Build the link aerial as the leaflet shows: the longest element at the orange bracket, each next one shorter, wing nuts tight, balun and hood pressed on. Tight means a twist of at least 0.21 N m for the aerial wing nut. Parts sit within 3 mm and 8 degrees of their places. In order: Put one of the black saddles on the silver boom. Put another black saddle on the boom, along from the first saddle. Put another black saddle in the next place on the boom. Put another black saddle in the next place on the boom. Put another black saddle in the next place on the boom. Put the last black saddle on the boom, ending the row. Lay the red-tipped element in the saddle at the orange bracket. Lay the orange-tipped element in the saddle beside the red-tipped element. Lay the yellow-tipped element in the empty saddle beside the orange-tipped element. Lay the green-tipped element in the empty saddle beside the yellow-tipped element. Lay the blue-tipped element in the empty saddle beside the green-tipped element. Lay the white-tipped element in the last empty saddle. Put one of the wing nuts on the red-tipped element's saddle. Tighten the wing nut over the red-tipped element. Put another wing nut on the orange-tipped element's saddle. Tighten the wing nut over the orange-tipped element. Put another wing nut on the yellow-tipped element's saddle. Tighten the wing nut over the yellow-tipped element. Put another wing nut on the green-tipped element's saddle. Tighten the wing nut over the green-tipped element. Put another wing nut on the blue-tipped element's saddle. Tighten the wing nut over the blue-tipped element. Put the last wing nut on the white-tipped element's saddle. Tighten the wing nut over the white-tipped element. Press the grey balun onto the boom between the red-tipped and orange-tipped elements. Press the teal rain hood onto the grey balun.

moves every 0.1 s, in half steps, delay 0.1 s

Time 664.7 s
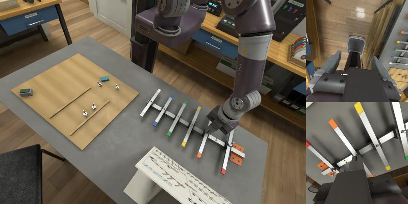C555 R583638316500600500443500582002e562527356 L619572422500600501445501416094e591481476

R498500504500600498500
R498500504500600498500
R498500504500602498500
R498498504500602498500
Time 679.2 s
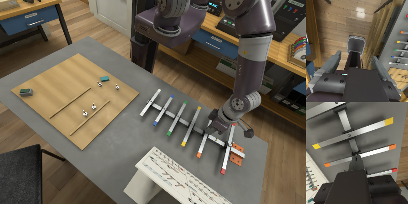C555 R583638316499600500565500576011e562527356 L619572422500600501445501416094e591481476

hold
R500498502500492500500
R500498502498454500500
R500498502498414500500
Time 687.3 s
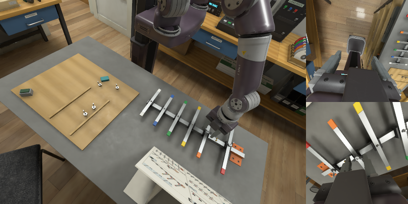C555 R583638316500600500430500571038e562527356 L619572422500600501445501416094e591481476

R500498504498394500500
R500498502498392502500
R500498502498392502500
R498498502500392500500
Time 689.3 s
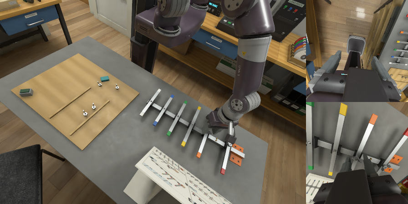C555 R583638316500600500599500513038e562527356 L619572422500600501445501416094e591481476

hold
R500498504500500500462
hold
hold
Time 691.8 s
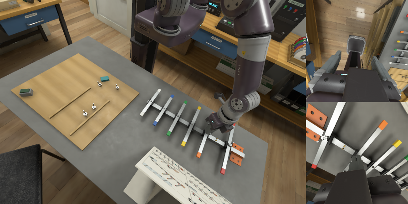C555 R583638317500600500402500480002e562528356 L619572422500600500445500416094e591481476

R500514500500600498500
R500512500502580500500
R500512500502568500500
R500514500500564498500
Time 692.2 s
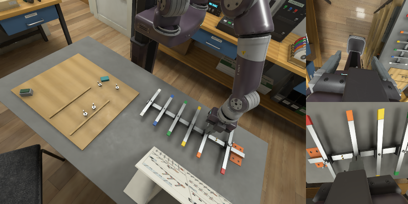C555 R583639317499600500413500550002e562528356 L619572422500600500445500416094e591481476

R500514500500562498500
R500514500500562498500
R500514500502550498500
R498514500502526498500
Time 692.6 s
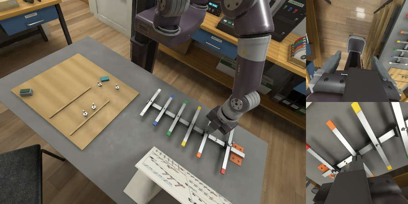C555 R583639317499600499445500583002e562528356 L619572423500600500445500416094e591481476

hold
hold
R500508502500502498500
R500502502500500498527
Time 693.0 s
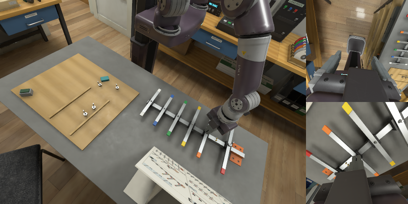C555 R583639317499600500453500588002e562528356 L619572423500600500445500416094e591481476

hold
hold
R498496502
R498492504500500500494
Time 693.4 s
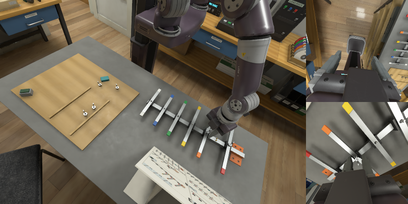C555 R583639316500600500453500588029e562528356 L619572422500600501445501416094e591481476

R496480504
R488468505500498500500
R453474510500492500500
R418484515500484500500
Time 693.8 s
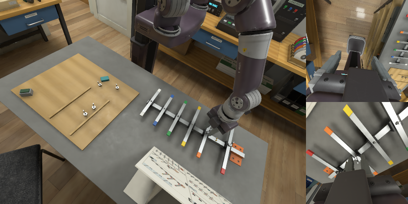C555 R581635317500600500452500588023e560524357 L619572422500600501445501416094e591481476

R400492518500474500500
R396496521500466502500
R394498521500464502500
R394500519500464502500
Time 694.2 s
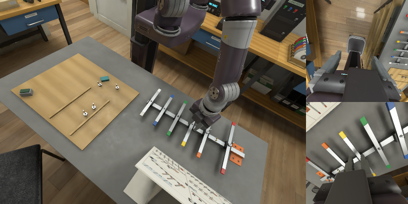C555 R562633320501600500437500578023e549518358 L619572422500600501445501416094e591481476

R392500521500462502500
R392498521500462502500
R392498521498464502500
R392500521500464502500
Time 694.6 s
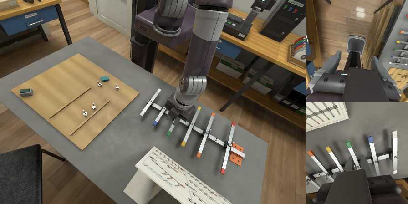C555 R542634324501600500420501560023e535515358 L619572422500600501445501416094e591481476

R392498521500462504500
R392498521500462504500
R392500521500462502500
R392500521500464502500
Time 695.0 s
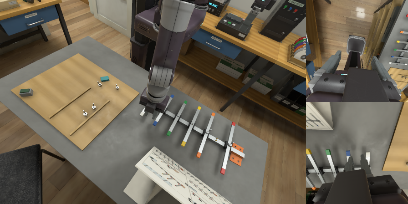C555 R516633329501600500405501532023e520513360 L619572422500600501445501416094e591481476

R390498521500464504500
R392498521500462504500
R392498521500462502500
R392498521500464502500
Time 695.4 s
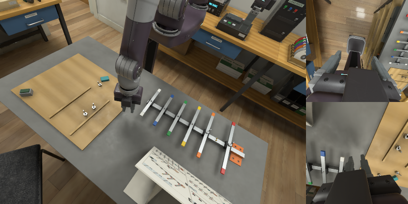C555 R493634333501600500400501505023e506514363 L619572422500600501445501416094e591481476

R390500519500464504500
R392502519500464504500
R404508518500470504500
R418514517500476502500
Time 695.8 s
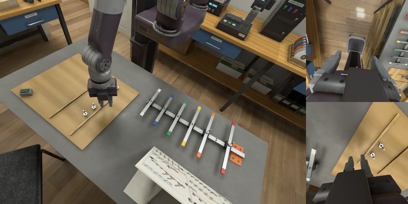C555 R470634337501600499403501478023e492517367 L619572422500600500445501416094e591481476

R443522511502486502500
R467528507502494502500
R488520503
R498508500
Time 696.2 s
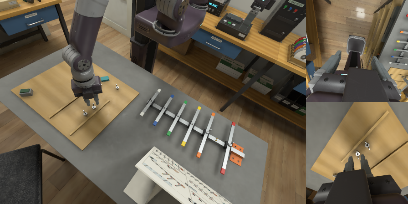C555 R457639340501600500406501466023e484524368 L619572422500600500445501416094e591481476

R500500500498498502500
hold
hold
hold
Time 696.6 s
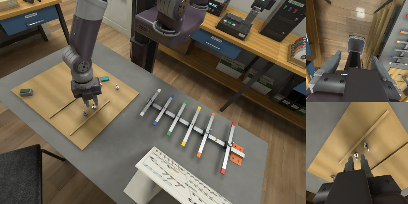C555 R456640340500600500406500465023e484525368 L619572422500600501445501416094e591481476

hold
hold
R504500500
hold
hold
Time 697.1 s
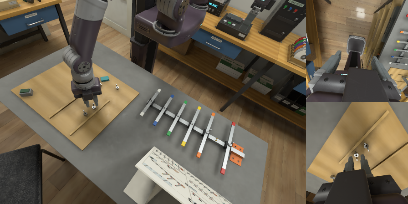C555 R457640339500600500406500465023e484525368 L619572422500600501445501416094e591481476

hold
R504504498500502500500
R506512497
R504518498500502500500
R502518500
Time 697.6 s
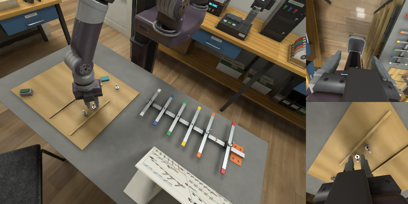C555 R457642339500600500406500466023e484526367 L619572422500600501445501416094e591481476

R500512502
R502506502
hold
hold
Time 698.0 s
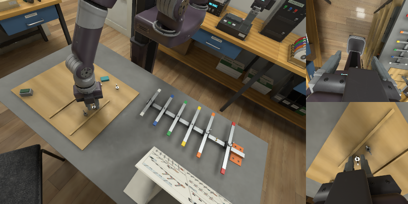C555 R457645339501600500406500467023e483529367 L619572422500600501445501416094e591481476

R500498502500500500477
hold
hold
R502498502
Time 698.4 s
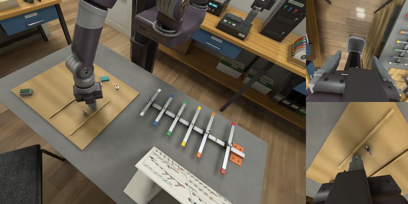C555 R457645339501600500406500467003e483529366 L619572422500600501445501416094e591481476

R502494502
R502480502
R504462502
R520442500500504500500
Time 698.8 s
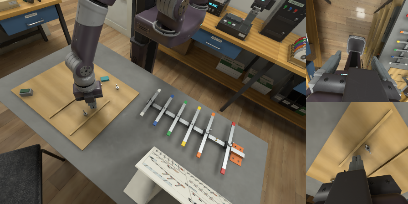C555 R457644339500600500406500467002e483527367 L619572422500600501445501416094e591481476

R543434495500508500500
R573450492502514500500
R597474490502520498500
R605490489500522498500
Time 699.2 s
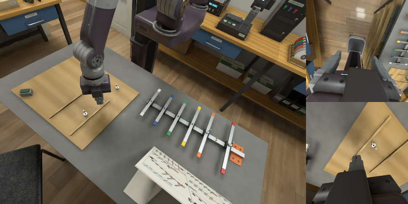C555 R469631337499600500403499475002e491516369 L619572422500600501445501416094e591481476

R607496487500524498500
R609498489500524498500
R609500489500524498500
R607500489498524498500
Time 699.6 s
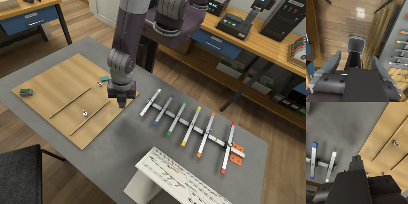C555 R492630334499600500400499492002e505512366 L619572422500600501445501416094e591481476

R609498489498524496500
R611498489500524496500
R609500489500524498500
R609500489500526498500
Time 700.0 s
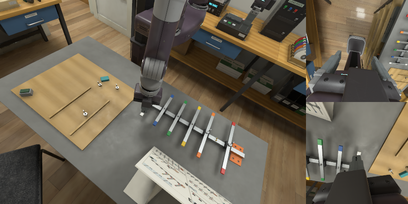C555 R512630332499600500400499508002e519510363 L619572422500600501445501416094e591481476

R607498489500524496500
R609498489500524496500
R609500489498524498500
R609500489498524498500
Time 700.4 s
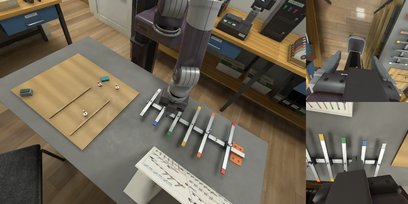C555 R538631328499600500404499529002e533511361 L619572422500600501445501416094e591481476

R607498489500524496500
R597502492500520496500
R585506493500516498500
R562512497500510498500
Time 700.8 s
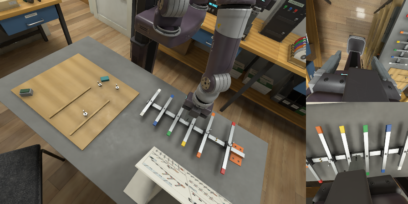C555 R559631326499600500410499544002e547514361 L619572422500600501445501416094e591481476

R540514497
R520510500498502498500
R506506502
hold
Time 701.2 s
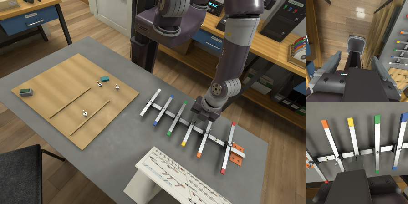C555 R567634325500600500412500547002e553517360 L619572422500600501445501416094e591481476

hold
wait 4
R498498504
hold
hold
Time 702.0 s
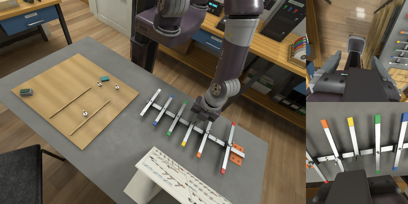C555 R567634325500600500412500547002e553518360 L619572422500600501445501416094e591481476

R500496502
hold
R500500504
R501504506
R502506504
R500506502
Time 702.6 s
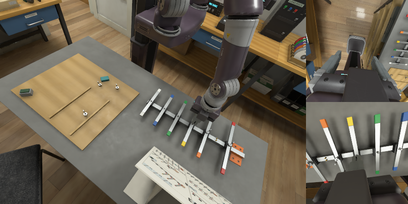C555 R567635325500600500412500547002e553518360 L619572422500600501445501416094e591481476

R498506504
R498506504
R500506504
R500506502
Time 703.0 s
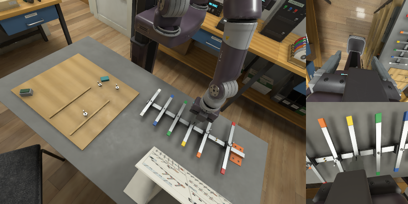C555 R567637325500600500412500547002e553519359 L619572422500600501445501416094e591481476

hold
hold
R500502502
hold
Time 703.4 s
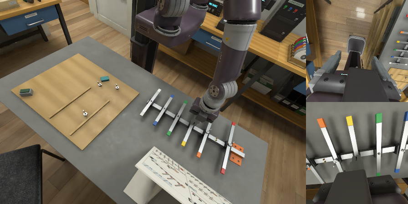C555 R567637325499600499412500547002e553520359 L619572422500600501445501416094e591481476

R500502502500508498500
R500500502502544498500
R500500502502582498500
R500500502500600498500
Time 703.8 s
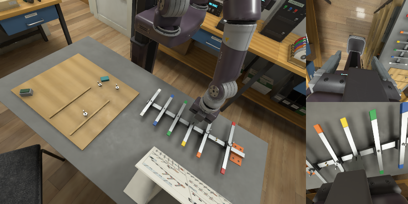C555 R567637325500600500424500565002e553520359 L619572422500600501445501416094e591481476

R500500502500604498500
R500498502500606498500
R500498502500604496500
R502498500500604496500
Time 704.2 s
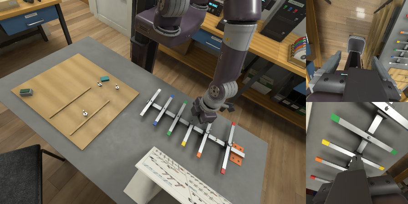C555 R567637325499600500493500600002e554520359 L619572422500600501445501416094e591481476

R502498500500602498500
R502496500498604498500
R500496500498596498536
R500496500498560498500
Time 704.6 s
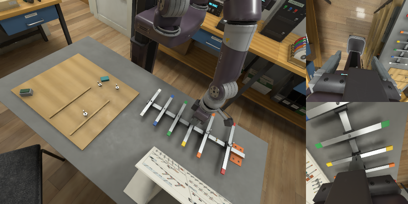C555 R567637325499600501565500576002e554520358 L619572422500600501445501416094e591481476

R500496502498520498500
hold
R500498504500492500500
R500498502500454500500
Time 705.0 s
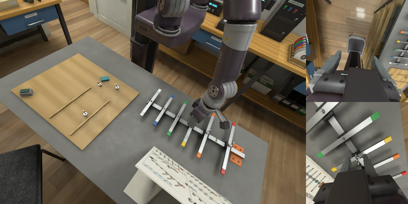C555 R567637325500600500577500564038e553519359 L619572422500600501445501416094e591481476

R500498502498414500500
R500498502498394500500
R500498502500392500500
R500498502500392500500
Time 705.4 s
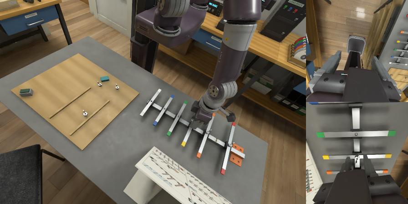C555 R567637325500600500523500597038e553520359 L619572422500600501445501416094e591481476

R498498504498394500500
R498496504498394500500
R500496502500392500500
R500498502500392502500
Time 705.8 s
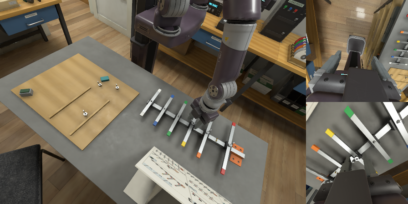C555 R567637325500600500445500584038e553519359 L619572422500600501445501416094e591481476

R500498502498394502500
R500498504498392500500
R500498504500392500500
R500498502500394500500
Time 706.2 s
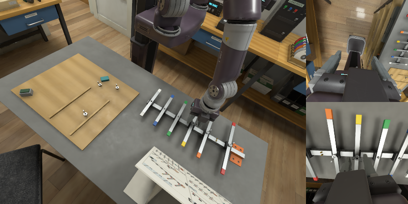C555 R567637325500600500404500527038e553519359 L619572422500600501445501416094e591481476

R500498502500394500500
R498498502498394502500
R498498504498394502500
R500498504500392500500
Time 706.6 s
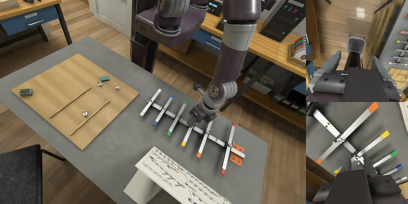C555 R567637325500600500420500440038e553520359 L619572422500600501445501416094e591481476

R500498502500392500500
R500498502498392500500
R500496504498392500500
R500496504498392502500
